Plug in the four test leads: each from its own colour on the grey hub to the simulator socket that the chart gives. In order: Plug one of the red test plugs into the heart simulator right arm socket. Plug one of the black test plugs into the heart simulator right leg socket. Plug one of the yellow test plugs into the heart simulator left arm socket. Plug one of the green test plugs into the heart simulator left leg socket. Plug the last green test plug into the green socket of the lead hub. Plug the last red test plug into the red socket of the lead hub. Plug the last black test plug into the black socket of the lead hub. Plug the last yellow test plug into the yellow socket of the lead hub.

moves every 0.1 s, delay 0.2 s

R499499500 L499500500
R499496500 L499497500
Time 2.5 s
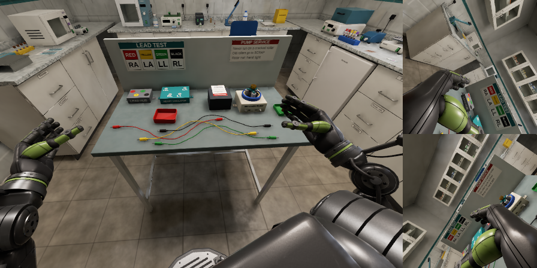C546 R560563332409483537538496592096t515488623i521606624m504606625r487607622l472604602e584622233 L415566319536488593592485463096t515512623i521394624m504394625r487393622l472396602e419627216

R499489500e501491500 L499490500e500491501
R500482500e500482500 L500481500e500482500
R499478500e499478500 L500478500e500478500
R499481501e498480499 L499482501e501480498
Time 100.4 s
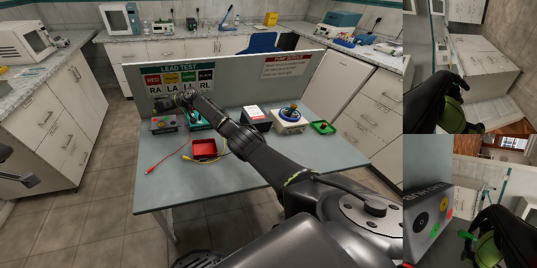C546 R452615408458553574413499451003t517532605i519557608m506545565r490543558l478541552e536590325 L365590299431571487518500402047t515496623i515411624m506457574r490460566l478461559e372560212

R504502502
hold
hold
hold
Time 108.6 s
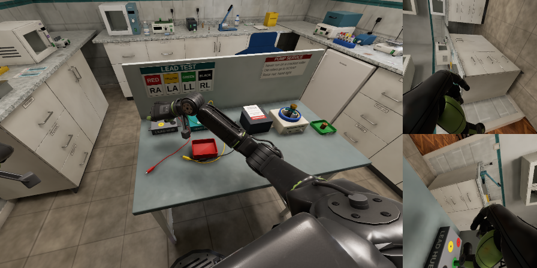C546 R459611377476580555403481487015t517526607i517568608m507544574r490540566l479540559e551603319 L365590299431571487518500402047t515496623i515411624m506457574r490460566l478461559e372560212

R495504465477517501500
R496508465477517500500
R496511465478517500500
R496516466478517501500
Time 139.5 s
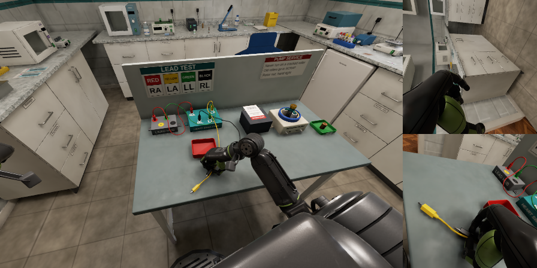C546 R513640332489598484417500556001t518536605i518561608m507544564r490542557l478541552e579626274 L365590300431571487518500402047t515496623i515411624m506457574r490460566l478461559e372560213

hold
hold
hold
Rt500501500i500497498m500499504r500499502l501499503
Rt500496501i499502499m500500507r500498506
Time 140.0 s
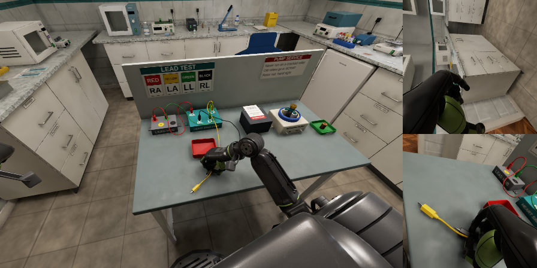C546 R513640332489598484417500556002t518536605i518561608m507545563r490543556l478542551e579626274 L365590300431571487518500402047t515496623i515411624m506457574r490460566l478461559e372560213

Rt500493502i499504499m500499510r500498509l501498507
Rt500493502l500499504
Rt500496501r500500504
Rt500499500l500500502
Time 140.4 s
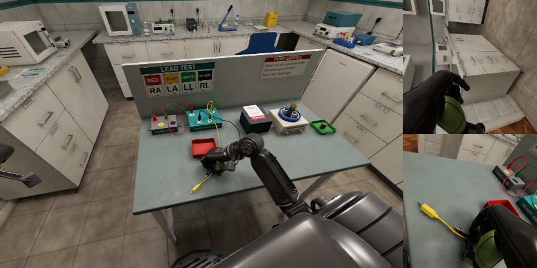C546 R513641332489598484417500556007t518531606i518564607m507544572r490540563l479540556e579626274 L365590300431571487518500402047t515496623i515411624m506457574r490460566l478461559e372560213

R500498500
R500496500
R499494501
R498494501
R497496502
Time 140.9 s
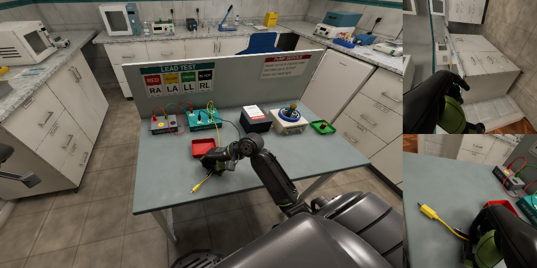C546 R513640332489598484417500556010t518529606i518565607m507543574r490540566l478539559e579626274 L365590300431571487518500402047t515496623i515411624m506457574r490460566l478461559e372560213

R498499502
R498501501
R498502500500501501500
R498502501500504501500
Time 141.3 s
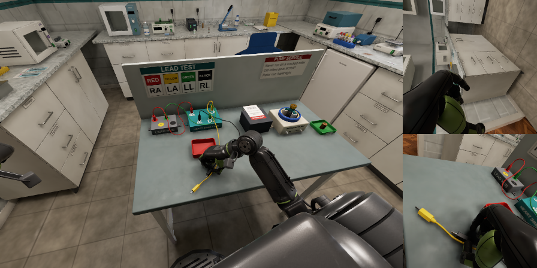C546 R512639333489598484417500557010t518529606i518565607m507543574r490540566l478539559e578626276 L365590300431571487518500402047t515496623i515411624m506457574r490460566l478461559e372560213

R498502502500507500500
R497501502500509500500
R496500502500511500500
R495500503500512500500
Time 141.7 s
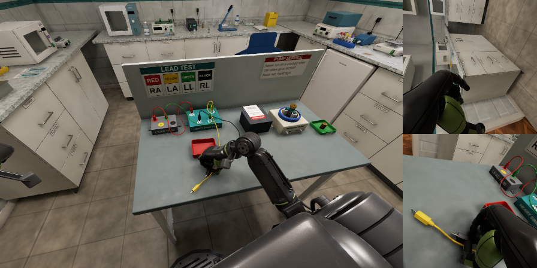C546 R510640334488598485421500561010t517529606i518565607m507543574r490540566l478539559e577627275 L365590300431571487518500402047t515496623i515411624m506457574r490460566l478461559e372560213

R496500502500510500500
hold
R501499500
hold
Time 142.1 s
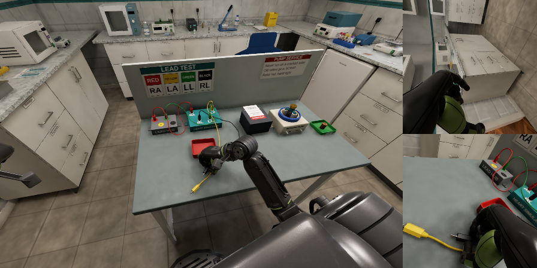C546 R508640335486598487432500573010t517529606i518565607m507543574r490540566l478539559e573629273 L365590300431571487518500402047t515496623i515411624m506457574r490460566l478461559e372560213

R501499500
R501499499502497499500
R500501499505489496500
R500502499506485494500
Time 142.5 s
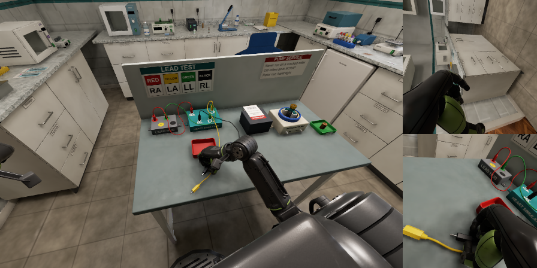C546 R508640335486598487432500573010t517529606i518565607m507543574r490540566l478539559e573629273 L365590300431571487518500402047t515496623i515411624m506457574r490460566l478461559e372560213

R501504499504491496500
R501505499
R501505499
R501504499t500505500i501496500
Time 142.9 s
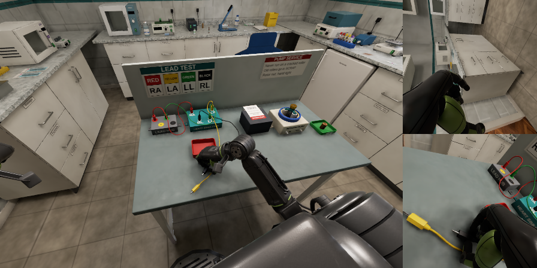C546 R508641335493599492422500563010t518529606i518565607m507543574r490540566l478539559e576627275 L365590300431571487518500402047t515496623i515411624m506457574r490460566l478461559e372560213

hold
Ri500496501
Ri500496501
Ri500496501
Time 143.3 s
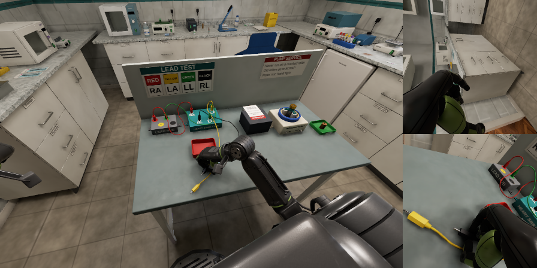C546 R508642336494600492422500562006t517531605i518562607m507543574r490540566l478539559e576627276 L365590300431571487518500402047t515496623i515411624m506457574r490460566l478461559e371560213

R501504499t500501500i500497499
Rt500507497i501493496m500500498r500500498l501500498
Rt501511495i502489494m500500497r500500497
Rt501511495m500500497l501501497
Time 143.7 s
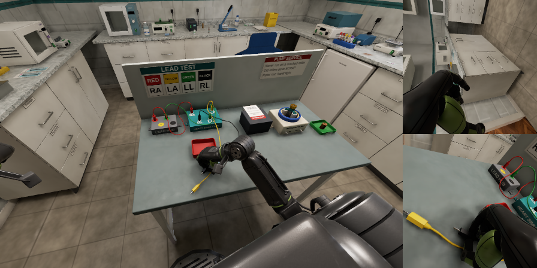C546 R508642336493600493422499562004t518532606i518559608m507543574r490540566l478539559e576627275 L365590300431571487518500402047t515496623i515411624m506457574r490460566l478461559e372560213

Rm500500497r500500497
Rm500500497r500500497l500500498
Rm500500497l500500498
Rt501510496i502490496m500500497r500500497l500500498
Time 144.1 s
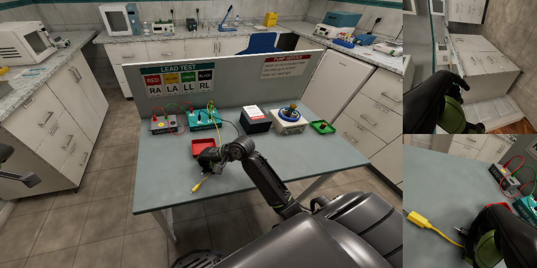C546 R508642336494600492422500562001t518534605i519557606m507543571r490540563l479540556e576627275 L365590300431571487518500402047t515496623i515411624m506457574r490460566l478461559e371560213

R500499500
R500490500500499500500t501509497i501492497m500500497r500501497l500501498
R500478501502498501500m500500497l500501498
R501468502504497500500m500501498r500501498e497496517
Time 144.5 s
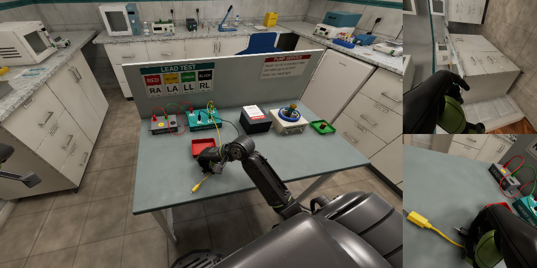C546 R508642336494600492422500562001t518534606i519557607m507543566r490540559l478540553e576627276 L365590300431571487518500402047t515496623i515411624m506457574r490460566l478461559e372560213

R501460503505496500500t501509496m500501498r500501499l500501499
R499451506507494500500m500501499r500501499
R498445509510491499500r500501499
R498444512512489498500r500501499
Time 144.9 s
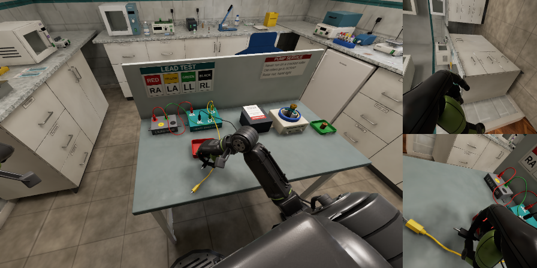C546 R508630337494600497419497559002t517534607i519557607m507544563r490541557l478542551e575625282 L365590300431571487518500402047t515496623i515411624m506457574r490460566l478461559e372560213

R497447516514487499500t501509496i501493497e492478541
R496454520516485499500e492479534
R495463525519484498500
R493474529520483498500
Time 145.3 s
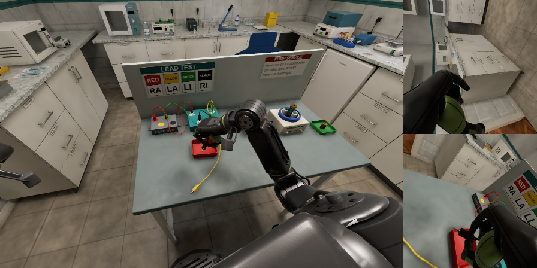C546 R506606343495599514411489544002t517534607i519557607m507545563r490542556l478542551e572616300 L365590300431571487518500402047t515496623i515411624m506457574r490460566l478461559e372560213

R489484532520483499500
R483492534520483499500
R477499535519483499500
R471504535519484499500e484498507
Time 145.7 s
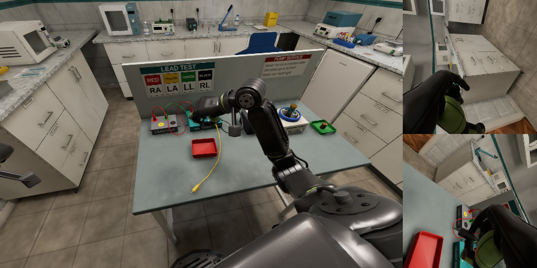C546 R503594356491591540403483516002t517534607i519557607m507545563r490543556l478542551e571609310 L365590300431571487518500402047t515496623i515411624m506457574r490460566l478461559e372560213

R466509536518485499500e479500506
R463513536517485499500e476499507
R461517535517486499500
R462521535517486499500
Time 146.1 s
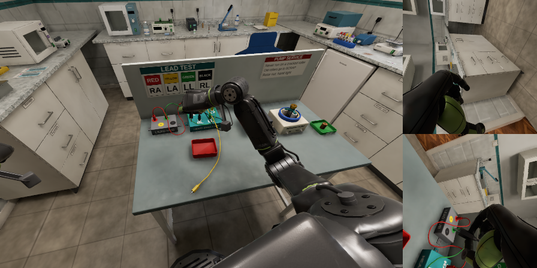C546 R490595373481578559402485488002t517534607i519557607m507545563r490543556l478542551e565607313 L365590300431571487518500402047t515496623i515411624m506457574r490460566l478461559e372560213

R464524535516487499500
R468528534514488499500
R474529529512489499500
R482526522509492500500
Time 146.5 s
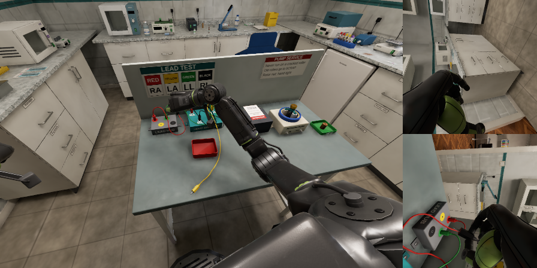C546 R474603390469563571407493465002t517534607i519557607m507545563r490543556l478542551e555605317 L365590299431571487518500402047t515496623i515411624m506457574r490460566l478461559e372560212

R490519514506495500500
R496509505
hold
hold
